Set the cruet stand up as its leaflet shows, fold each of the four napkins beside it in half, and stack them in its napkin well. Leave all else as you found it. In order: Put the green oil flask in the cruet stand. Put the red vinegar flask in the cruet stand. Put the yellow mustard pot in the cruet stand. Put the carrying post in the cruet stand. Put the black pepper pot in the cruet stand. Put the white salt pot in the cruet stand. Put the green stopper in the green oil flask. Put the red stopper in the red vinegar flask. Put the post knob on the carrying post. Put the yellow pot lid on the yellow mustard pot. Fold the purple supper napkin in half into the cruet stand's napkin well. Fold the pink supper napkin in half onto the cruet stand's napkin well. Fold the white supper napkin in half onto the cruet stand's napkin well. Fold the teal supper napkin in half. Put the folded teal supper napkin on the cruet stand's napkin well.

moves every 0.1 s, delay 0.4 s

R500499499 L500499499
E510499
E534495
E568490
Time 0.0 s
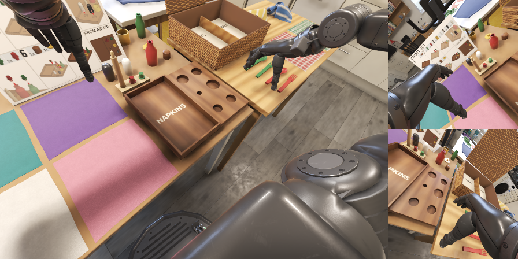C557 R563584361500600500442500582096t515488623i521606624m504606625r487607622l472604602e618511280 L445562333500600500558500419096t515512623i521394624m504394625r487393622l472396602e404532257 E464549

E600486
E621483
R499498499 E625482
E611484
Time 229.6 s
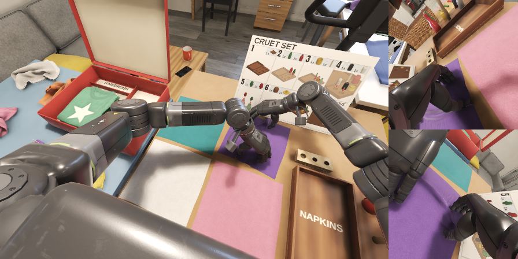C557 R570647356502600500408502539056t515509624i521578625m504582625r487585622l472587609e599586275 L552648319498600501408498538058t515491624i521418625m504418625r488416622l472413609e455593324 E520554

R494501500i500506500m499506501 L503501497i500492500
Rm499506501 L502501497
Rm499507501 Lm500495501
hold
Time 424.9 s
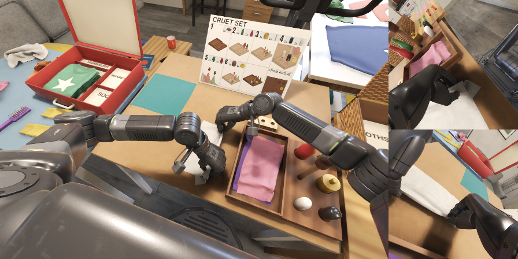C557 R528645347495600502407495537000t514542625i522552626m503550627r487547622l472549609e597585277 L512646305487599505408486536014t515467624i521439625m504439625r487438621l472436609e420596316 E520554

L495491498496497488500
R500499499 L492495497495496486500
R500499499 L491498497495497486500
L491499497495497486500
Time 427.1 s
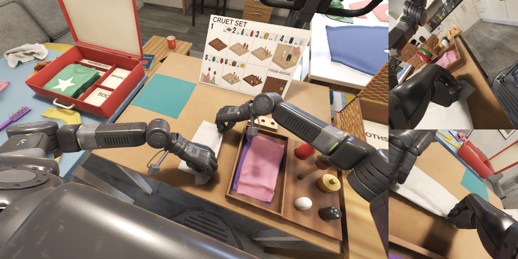C557 R528645347495600502407495537000t514542625i522552626m503550627r487547622l472549609e597585277 L507645303521598494406522528020t515470624i521436625m504436626r487435621l472433609e400592304 E520554

hold
L501500499
L501501499
L501502499
hold
L500501499
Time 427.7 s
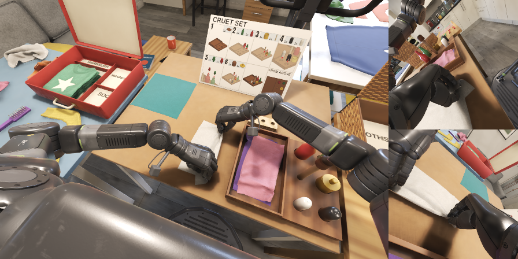C557 R528645347495600502407495537000t514542625i522552626m503550627r487547622l472549609e597585277 L507647303520598494406521528020t515470624i521436625m504436626r487435621l472433609e400593304 E520554

hold
L500501500
L498500501500501500500t500501501
L496501502
L494501504500502500500t500502501
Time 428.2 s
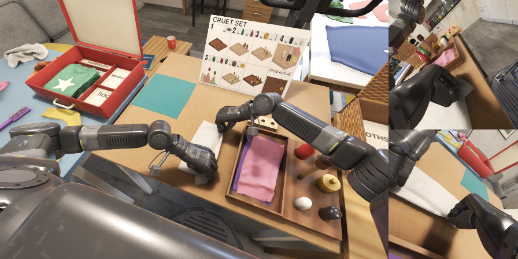C557 R528645347495600502407495537000t514542625i522552626m503550627r487547622l472549609e597585277 L507647304520598494406521528020t515470624i521436625m504436626r487435621l472433609e401593304 E520554

L493501505500502501500t500504501
L491501506500503501500t499506501
L491502506500503500500t499507501
L491502507500503500500
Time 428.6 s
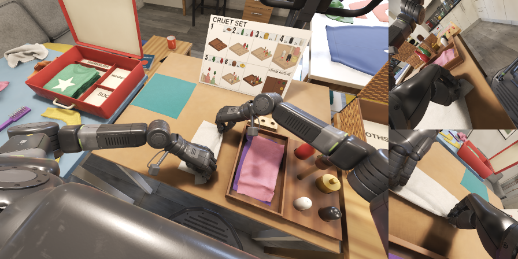C557 R528645347495600502407495537000t514542625i522552626m503550627r487547622l472549609e597585277 L506647304520598494407521529017t516467624i521436625m504436626r487435621l472433609e400592304 E520554

L490502508500502500500t499508501
L490502508500503500500t499510502
L491503508500503501500t498510502
L491503508500503501500t498511502
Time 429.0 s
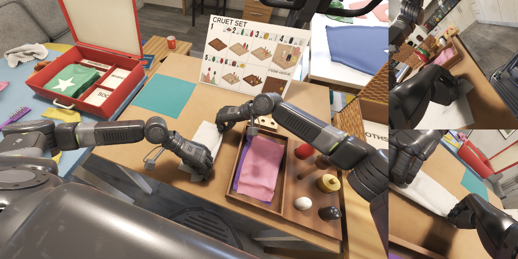C557 R528645347495600502407495537000t514542625i522552626m503550627r487547622l472549609e597585277 L503647307520598493408521533016t516466624i521435625m504436626r487435621l472433609e399590305 E520554

L491503509t498512502
L491503509501503500500t497514502
L492503509t497514502
L492503508500502501500t497515503
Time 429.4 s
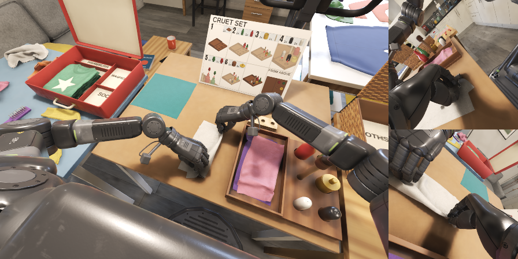C557 R528645347495600502407495537000t514542625i522552626m503550627r487547622l472549609e597585277 L500648310519598492409521536016t516466623i521435625m504436626r487435621l472433609e397589305 E520554

L494503506500502501500t497515503
L495503505t497516503
L496503504t496517502
hold
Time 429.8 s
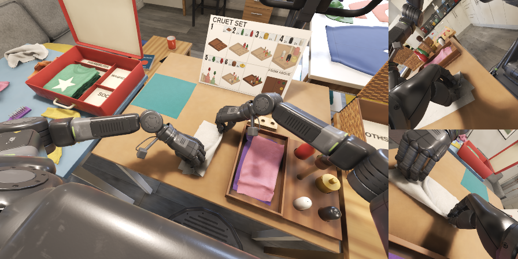C557 R528645347495600502407494537000t514542625i522552626m503550627r487547622l472549609e597585277 L497648313520598492410521539016t516467623i521436625m504436626r487435621l472433609e397588305 E520554

Lt496518502
hold
hold
L500502500501501503500t496518502
